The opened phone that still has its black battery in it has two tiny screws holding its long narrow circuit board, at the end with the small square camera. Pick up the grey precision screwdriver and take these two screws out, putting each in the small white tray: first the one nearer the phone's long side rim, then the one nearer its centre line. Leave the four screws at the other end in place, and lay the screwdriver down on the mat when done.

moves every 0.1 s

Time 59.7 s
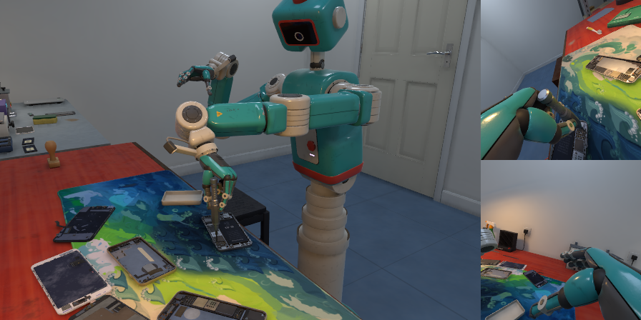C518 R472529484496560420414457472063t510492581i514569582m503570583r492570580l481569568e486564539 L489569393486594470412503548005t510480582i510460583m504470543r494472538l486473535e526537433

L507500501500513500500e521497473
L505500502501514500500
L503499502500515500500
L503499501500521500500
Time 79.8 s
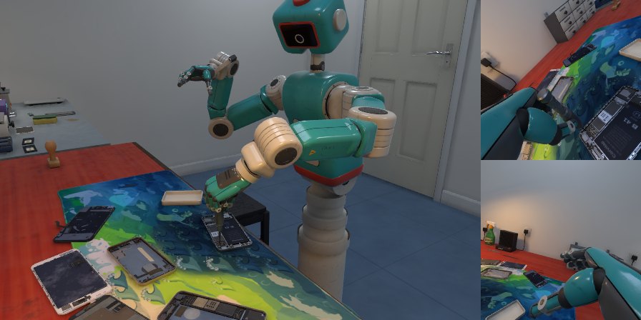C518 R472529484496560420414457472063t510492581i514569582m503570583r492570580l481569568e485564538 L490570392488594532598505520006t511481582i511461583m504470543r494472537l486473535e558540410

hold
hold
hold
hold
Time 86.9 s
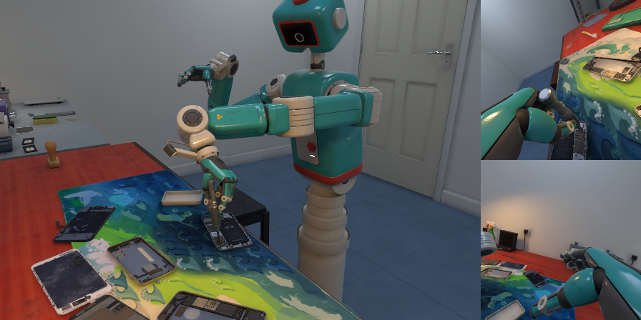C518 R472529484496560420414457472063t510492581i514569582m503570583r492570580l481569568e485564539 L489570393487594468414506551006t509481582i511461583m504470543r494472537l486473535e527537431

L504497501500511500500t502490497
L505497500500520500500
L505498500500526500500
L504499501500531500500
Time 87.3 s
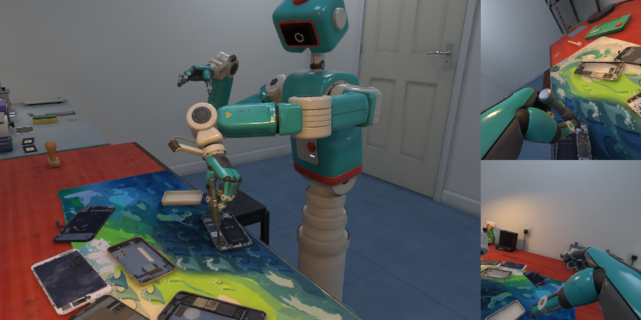C518 R472529484496560420414457472063t510492581i514569582m503570583r492570580l481569568e485564539 L489569392480594472429506570005t510481582i511461583m504470543r494472537l486473535e536536422

L503499501501535500500e530494479
L503498500501537500500
L503499500500537500500
L503500499500537501500
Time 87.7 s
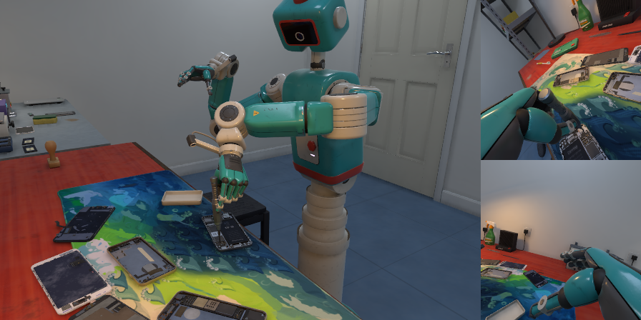C518 R472529484496560420414457472063t510492581i514569582m503570583r492570580l481569568e486564539 L490569393469594486474506596005t510481582i511460583m504470543r494472537l486473535e549534413

L502499499501536500500
L502499499501536500500
L501499499500536500500
L501500500500537500500
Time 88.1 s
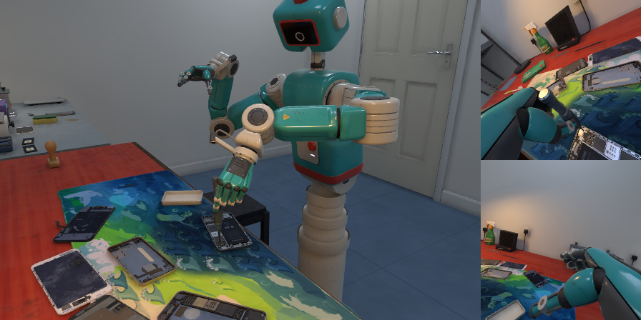C518 R472529484496560420414457472063t510492581i514569582m503570583r492570580l481569568e486564539 L490569393466594505527505596005t510481582i511460583m504470543r494472537l486473535e561535409

L501500500500537500500e512500497
L501499499500537500500
L501498499500536500500
L500499499500536500500
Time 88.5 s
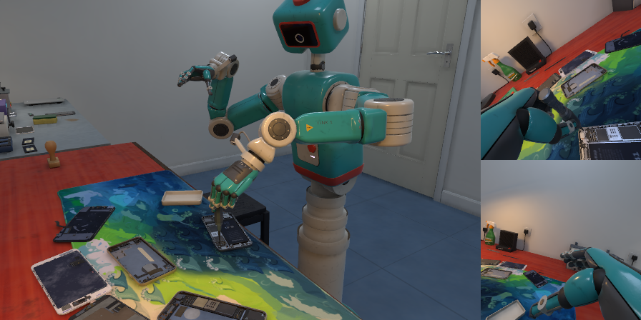C518 R472529484496560420414457472063t510492581i514569582m503570583r492570580l481569568e485564539 L490569392474594521572504569005t510481582i511460583m504470543r494472537l486473535e566536409

L500500500500537500500
L500500501500537500500
L500500502500533500500
L500500503500520501500
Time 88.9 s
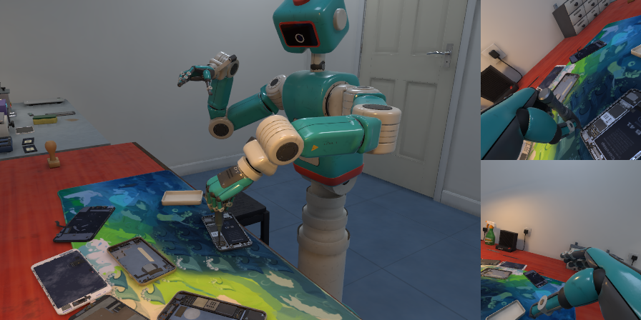C518 R472529484496560420414457472063t510492581i514569582m503570583r492570580l481569568e485564539 L490570392487594532596504526005t510481582i511460583m504470543r494472537l486473535e559539410

hold
hold
hold
hold
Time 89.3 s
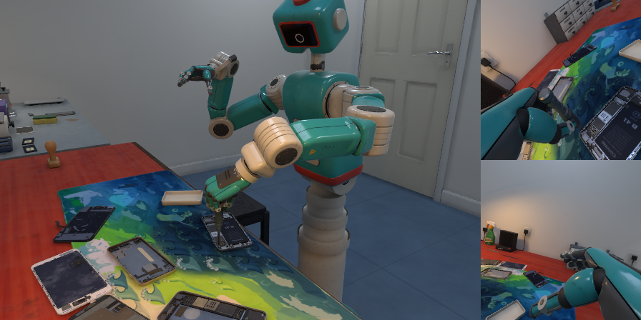C518 R472529484496560420414457472063t510492581i514569582m503570583r492570580l481569568e485564539 L490570392489594533598505520005t510481582i511460583m504470543r494472537l486473535e558540410

L501499503
L502499504
hold
hold
hold
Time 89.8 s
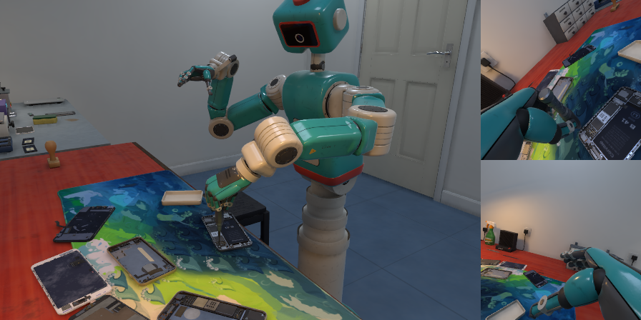C518 R472529484496560420414457472063t510492581i514569582m503570583r492570580l481569568e485564539 L490570393489594533598505520005t510481582i511460583m504470543r494472537l486473535e558540410

L501499502500501500500
hold
L501499502500500500500
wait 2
L502499502
L502500502
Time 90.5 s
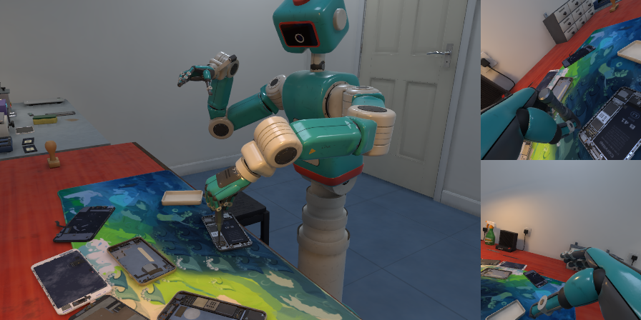C518 R472529484496560420414457472063t510492581i514569582m503570583r492570580l481569568e485564539 L490570393489594533598505519005t510481582i511460583m504470543r494472537l486473535e558540410

L502502502
L501503502
hold
hold
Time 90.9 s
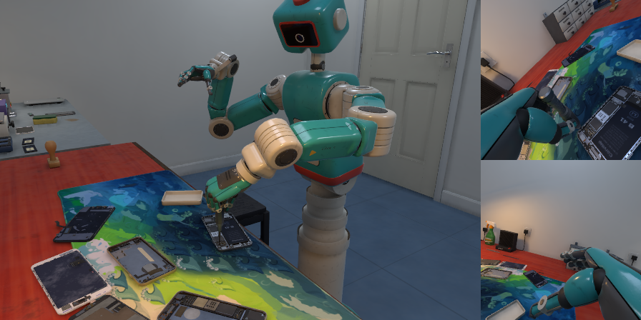C518 R472529484496560420414457472063t510492581i514569582m503570583r492570580l481569568e485564539 L490570393489594533598505519005t511480582i511460583m504470543r494472537l486473535e558540410

hold
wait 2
L502500501500499500500
L502500501500492500500
L501500502500485500500
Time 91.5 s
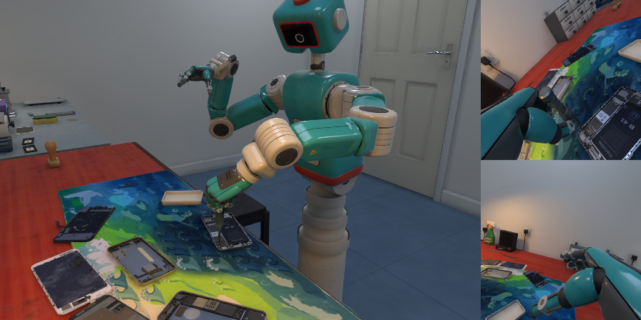C518 R472529484496560420414457472063t510492581i514569582m503570583r492570580l481569568e485564539 L490570393488594532597505524005t511480582i511460583m504470543r494472537l486473535e560540410

L501500502500481500500
L502500502500480500500
L501500502499480500500e506492499
L501500502499481500500
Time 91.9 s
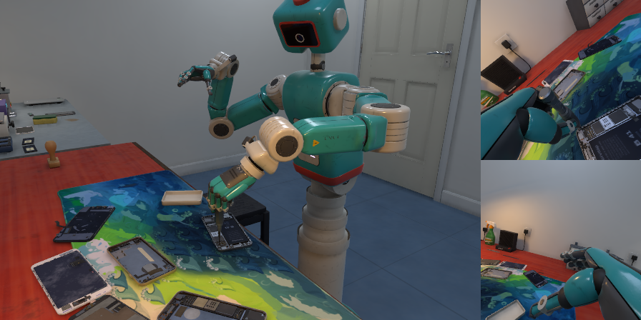C518 R472529484496560420414457472063t510492581i514569582m503570583r492570580l481569568e485564539 L490570393480594528588504546005t511480582i511460583m504470543r494472537l486473535e565538409

L501500502500481501500
L501501501500480501500
L501500501500480500500
L501500501500481500500
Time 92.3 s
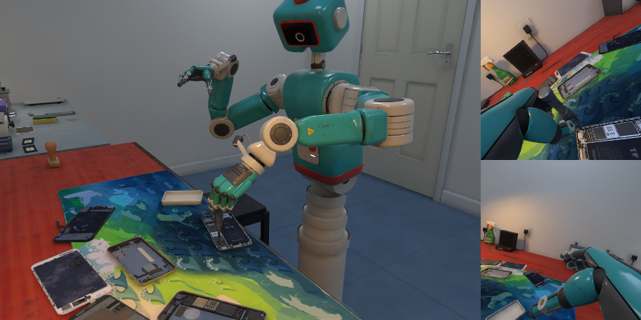C518 R472529484496560420414457472063t510492581i514569582m503570583r492570580l481569568e486564539 L490570393472594520569505572005t511480582i511460583m504470543r494472537l486473535e566536409

L501500502500481500500
L501500502500480500500
L500500501500480500500
L500500501500481500500
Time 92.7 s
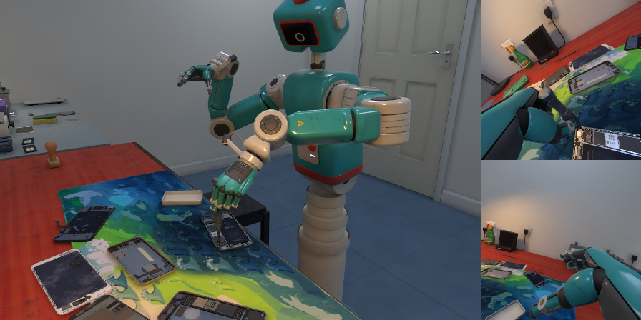C518 R472529484496560420414457472063t510492581i514569582m503570583r492570580l481569568e486564539 L490570393468594512547505588005t511480582i511460583m504470543r494472537l486473535e564535409

L501500502500481500500
L501500502500480500500e485496503
L501500501500480500500
L500500501500481500500
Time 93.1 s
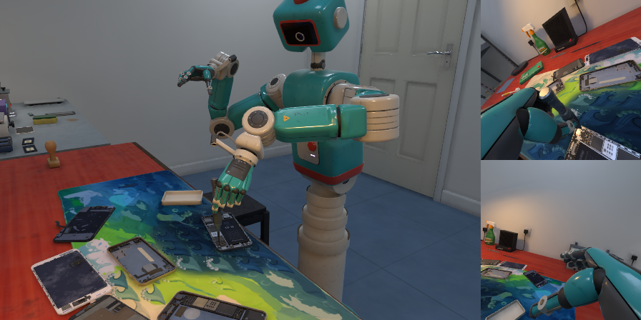C518 R472529484496560420414457472063t510492581i514569582m503570583r492570580l481569568e486564539 L490570393466594502520505598005t511480582i511460583m504470543r494472537l486473535e560534410

L500500501500481500500
L501500501500481500500
L501500501500481500500
L501500501500480500500
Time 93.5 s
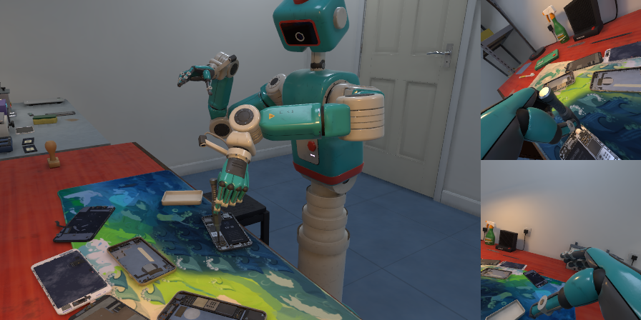C518 R472529484496560420414457472063t510492581i514569582m503570583r492570580l481569568e486564539 L489570393466594493492505600005t511480582i511460583m504470543r494472537l486473535e554534412

L501500501500480500500
L501500501500481500500
L500500501500481500500
L500500501499481500500
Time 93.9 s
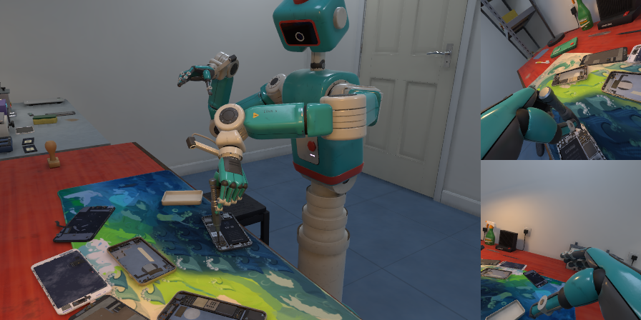C518 R472529484496560420414457472063t510492581i514569582m503570583r492570580l481569568e486564539 L489570393470594484464505593005t511480582i511460583m504470543r494472537l486473535e547535415

L501500501499481500500e481501511
L501500501500481500500
L501500500500481501500
L501500500500481501500
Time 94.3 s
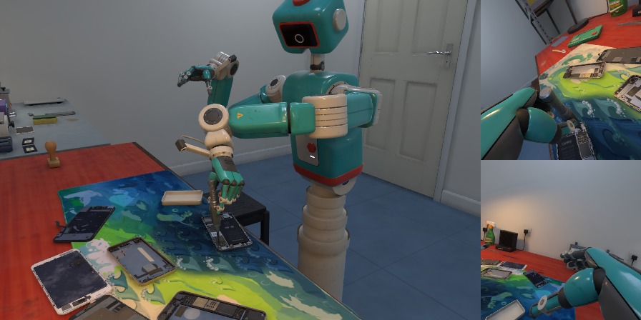C518 R472529484496560420414457472063t510492581i514569582m503570583r492570580l481569568e485564539 L489570393476594475440505580005t511480582i511460583m504470543r494472537l486473535e539535419

L501500501500481500500
L501500501500480500500
L502500500500480500500
L502500500500482500500
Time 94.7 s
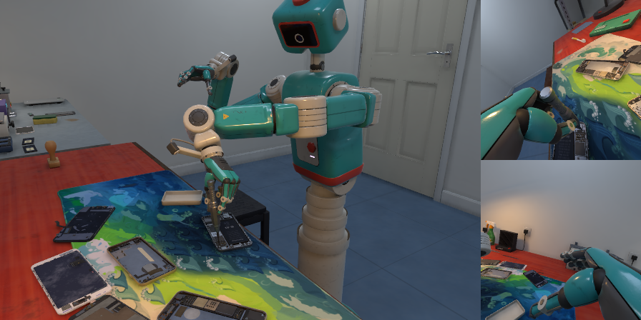C518 R472529484496560420414457472063t510492581i514569582m503570583r492570580l481569568e485564539 L489570392484594470419505559005t511480582i511460583m504470543r494472537l486473535e531537426

L502500501500489500500
hold
L504500501
hold
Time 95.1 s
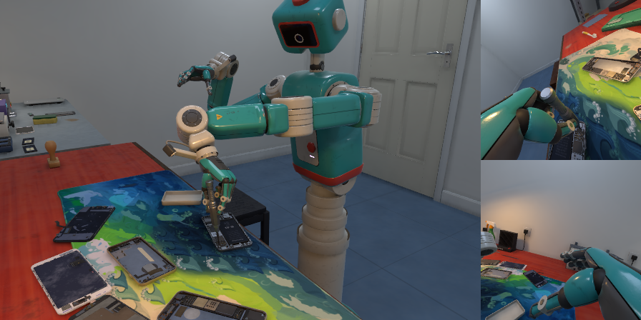C518 R472529484496560420414457472063t510492581i514569582m503570583r492570580l481569568e485564539 L489570392487594468414505551005t510480582i511460583m504470543r494472537l486473535e527537431

hold
hold
L504498501
L504496501500502500500
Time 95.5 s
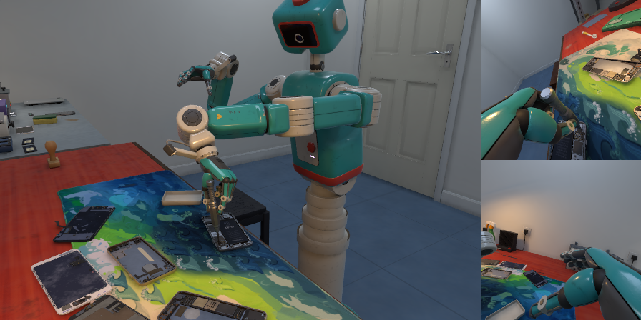C518 R472529484496560420414457472063t510492581i514569582m503570583r492570580l481569568e485564539 L489570392487594468414505551005t510480582i511460583m504470543r494472537l486473535e527537431

L504496501500510500500
L504497501500519501500e522493476
L505498501500525501500e525491475
L505499501500530500500
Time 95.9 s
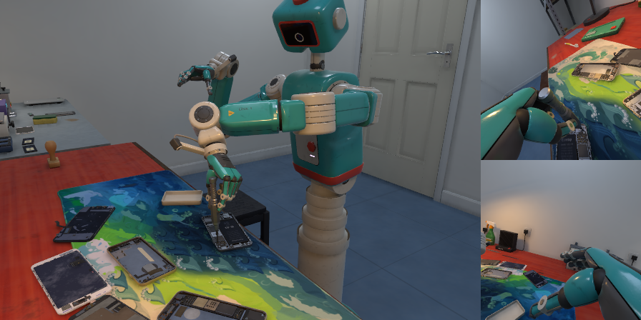C518 R472529484496560420414457472063t510492581i514569582m503570583r492570580l481569568e485564539 L489569392479594472428505570005t510480582i511460583m504470543r494472537l486473535e536534422

L504500501500535500500
L503499500500537500500
L503499500500537500500
L502499500500536500500
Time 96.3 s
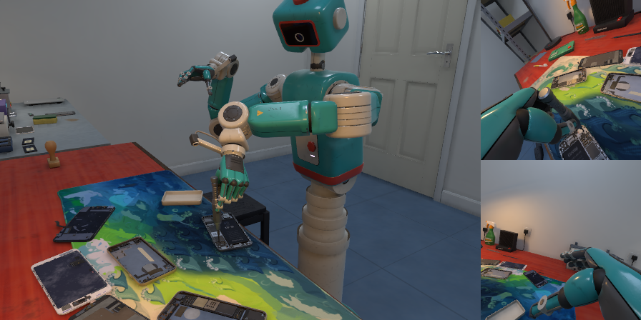C518 R472529484496560420414457472063t510492581i514569582m503570583r492570580l481569568e486564539 L490569393467594488479505598005t510480582i511460583m504470543r494472537l486473535e549533413

L502499500500536501500
L502499499500537501500
L502499499500537500500e523501494
L501500499500536500500
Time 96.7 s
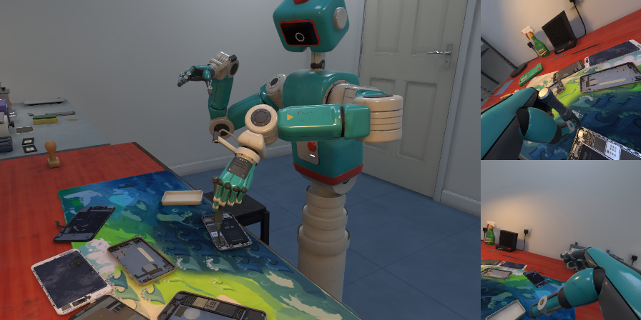C518 R472529484496560420414457472063t510492581i514569582m503570583r492570580l481569568e486564539 L490569392465594506532505595005t510480582i511460583m504470543r494472537l486473535e561534409

L501500500500536500500
L501500500500537500500
L501499500500537500500
L501499499500537500500
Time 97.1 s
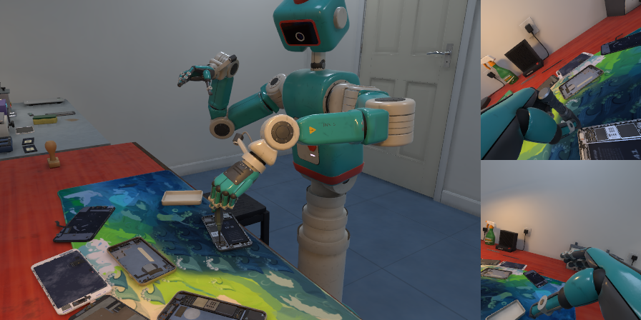C518 R472529484496560420414457472063t510492581i514569582m503570583r492570580l481569568e486564539 L490569392473593524575505566005t510480582i511460583m504470543r494472537l486473535e566536409

L500499499500537500500
L499500500500537500500
L499500502500534500500
L500500503500521501500
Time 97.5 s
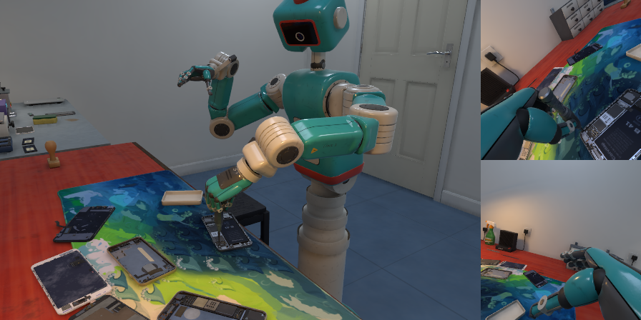C518 R472529484496560420414457472063t510492581i514569582m503570583r492570580l481569568e486564539 L490569392487593534597505523005t510480582i511460583m504470543r494472537l486473535e559539410

L501499503499508501500
L502499502499502500500
L502499502
hold
hold
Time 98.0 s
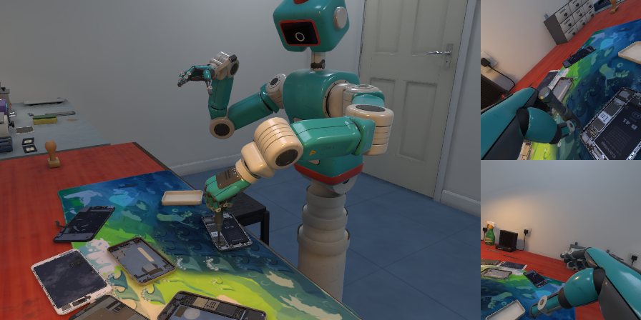C518 R472529484496560420414457472063t510492581i514569582m503570583r492570580l481569568e486564539 L490569392488593534598505519005t510480582i511460583m504470543r494472537l486473535e557539410

hold
L502499503
L502499504
hold
hold
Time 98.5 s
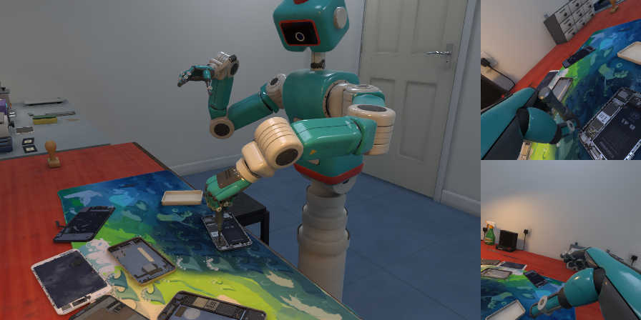C518 R472529484496560420414457472063t510492581i514569582m503570583r492570580l481569568e486564539 L490569393488593534598505519005t510480582i511460583m504470543r494472537l486473535e558539410

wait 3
L501500502
L501501501
L501502501
L501503502
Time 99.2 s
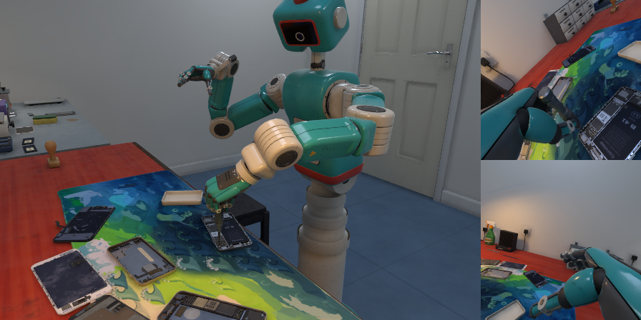C518 R472529484496560420414457472063t510492581i514569582m503570583r492570580l481569568e486564539 L490570392488593534598505519005t510480582i511460583m504470543r494472537l486473535e558540410

hold
hold
hold
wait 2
L501501501500492500500
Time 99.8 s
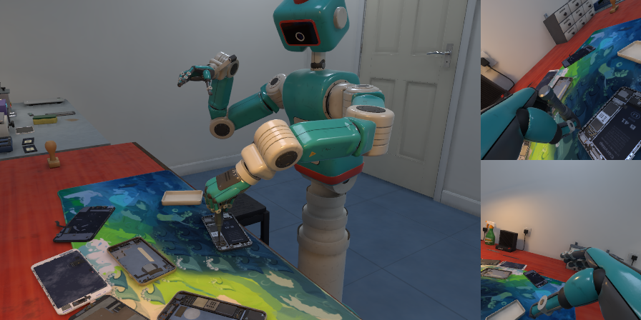C518 R472529484496560420414457472063t510492581i514569582m503570583r492570580l481569568e486564539 L490570393488593534598505519005t511480582i511460583m504470543r494472537l486473535e558540410

L501501502500484500500
L502501502500481500500
L502501502500480500500e511493498
L502501502500480500500
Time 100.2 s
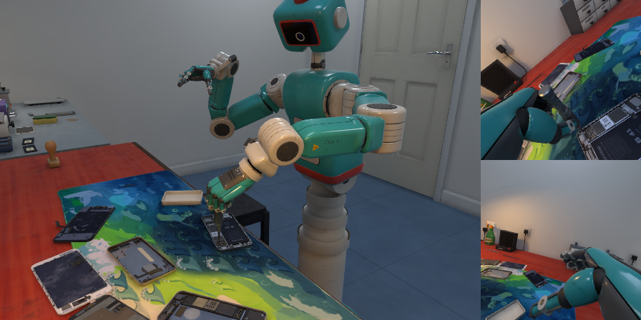C518 R472529484496560420414457472063t510492581i514569582m503570583r492570580l481569568e486564539 L490570393480593530590505543005t511480582i511460583m504470543r494472537l486473535e563538409

L501501501500480500500
L501501501500480500500t499491497
L501501502500481500500
L502501502500481501500
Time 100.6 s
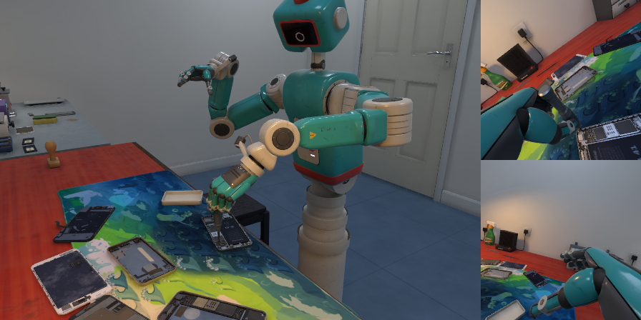C518 R472529484496560420414457472063t510492581i514569582m503570583r492570580l481569568e486564539 L490571393473593523575505566005t511480582i511460583m504470543r494472537l486473535e566536409

L502500501500480500500
L501501501500480500500
L501501502500480500500
L501501502500480500500e491495501
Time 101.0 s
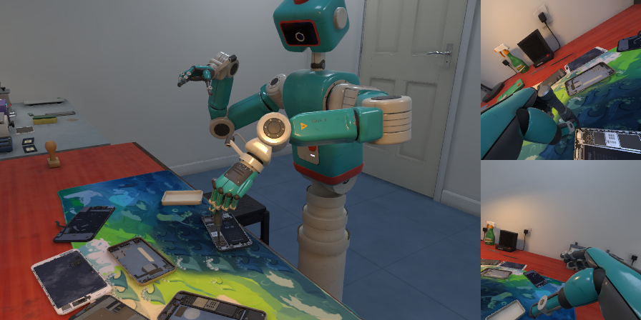C518 R472529484496560420414457472063t510492581i514569582m503570583r492570580l481569568e486564539 L490571393468593515553505585005t510480582i511460583m504470543r494472537l486473535e565535409

L501500501500480500500
L501500501499480500500
L501501502500480500500
L501501501500480500500
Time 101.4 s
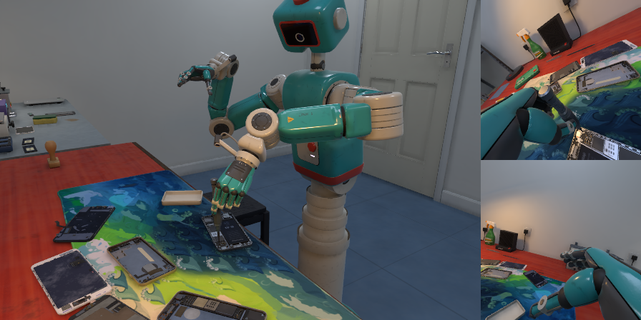C518 R472529484496560420414457472063t510492581i514569582m503570583r492570580l481569568e485564539 L489571393465593505527505596005t510480582i511460583m504470543r494472537l486473535e561533409

L501501501500480500500
L501501501500480500500
L501501501500480500500
L501501501500480500500
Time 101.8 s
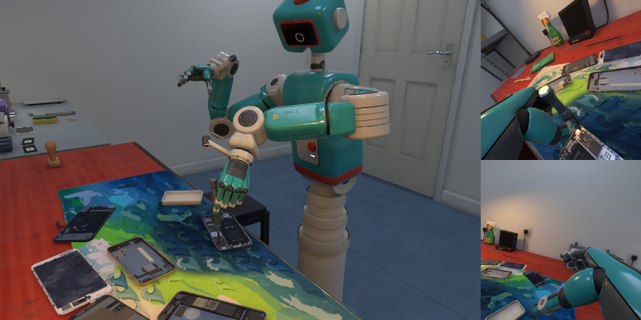C518 R472529484496560420414457472063t510492581i514569582m503570583r492570580l481569568e485564539 L489571393465593495499505600005t510480582i511460583m504470543r494472537l486473535e555533411

L501500501500480500500
L501501501500480500500
L501501501499480500500
L501501501499480500500
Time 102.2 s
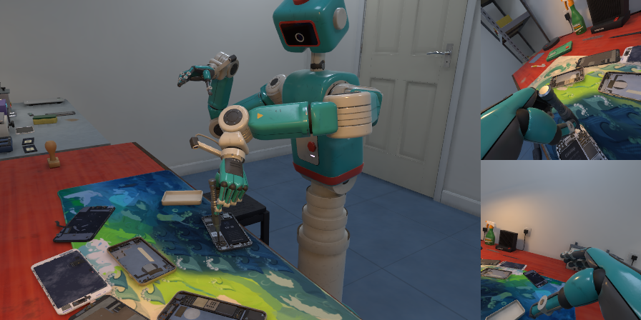C518 R472529484496560420414457472063t510492581i514569582m503570583r492570580l481569568e485564539 L489571393468593485471506596005t510480582i511460583m504470543r494472537l486473535e549534414

L501501501500480500500e480499511
L501501501500480500500
L501500501500480500500
L502501501500480500500
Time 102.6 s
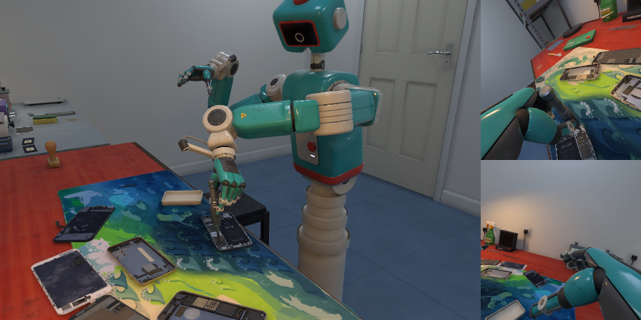C518 R472529484496560420414457472063t510492581i514569582m503570583r492570580l481569568e485564539 L489571393473593476445506584005t510480582i511460583m504470543r494472537l486473535e541533418

L502501501500480500500t502491497
L501500501500480500500
L501500501500480500500
L502501500500481500500
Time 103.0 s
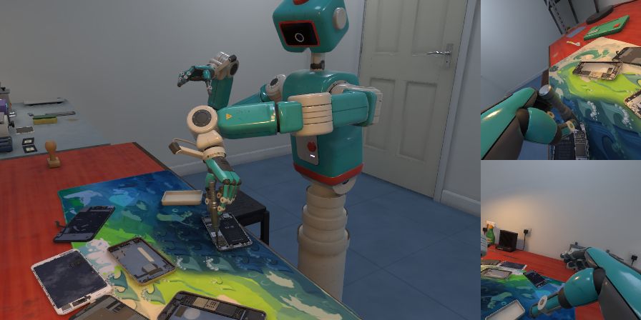C518 R472529484496560420414457472063t510492581i514569582m503570583r492570580l481569568e485564539 L489571392480593470426506567005t510480581i511460583m504470543r494472537l486473535e533535424

L502500501500482501500
L503500502500488501500
hold
hold
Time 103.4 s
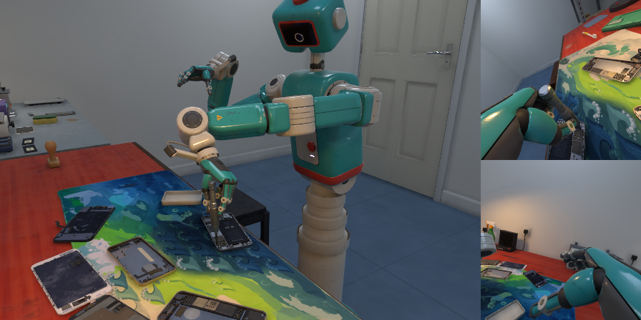C518 R472529484496560420414457472063t510492581i514569582m503570583r492570580l481569568e485564539 L489571392486593467414505550005t511480581i511460583m504470543r494472537l486473535e528537430

hold
L503497501
L503495501500502500500
L504496500500511500500
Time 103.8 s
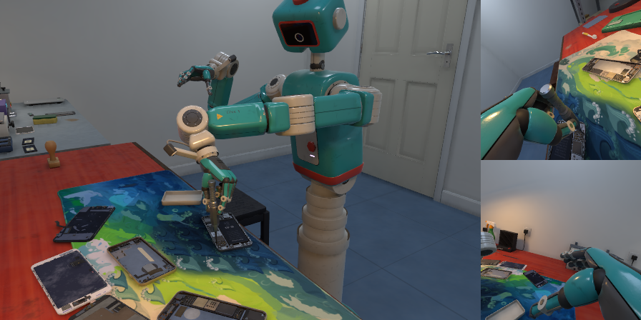C518 R472529484496560420414457472063t510492581i514569582m503570583r492570580l481569568e485564539 L489570392486593467414505551005t511480581i511460583m504470543r494472537l486473535e528536430

L505498500500520500500
L505498500500526500500
L504498501500531500500e529493477
L503499501500535500500e531494479
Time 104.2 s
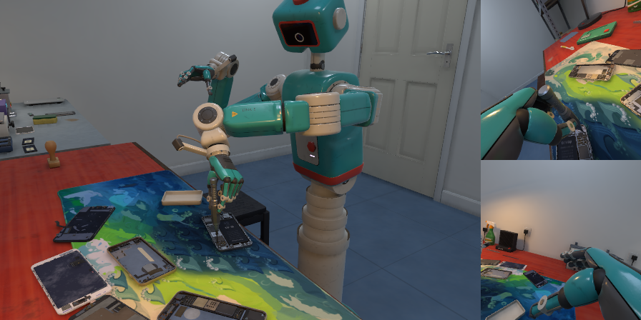C518 R472529484496560420414457472063t510492581i514569582m503570583r492570580l481569568e485564539 L489569392476593474438506578005t511480581i511460583m504470543r494472537l486473535e539534419

L503499500500537500500
L503499500501537500500
L503499500501537500500e529498486
L502499500500537500500
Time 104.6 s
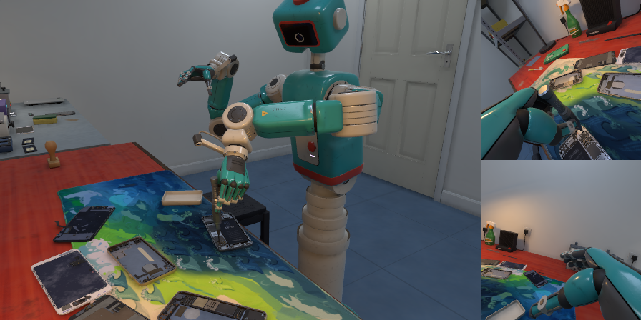C518 R472529484496560420414457472063t510492581i514569582m503570583r492570580l481569568e485564539 L490569392466593491487505599005t511480581i511460583m504470543r494472537l486473535e553532412

L502499499500536500500
L502499499500536500500
L501499499501537500500
L501499500501537500500
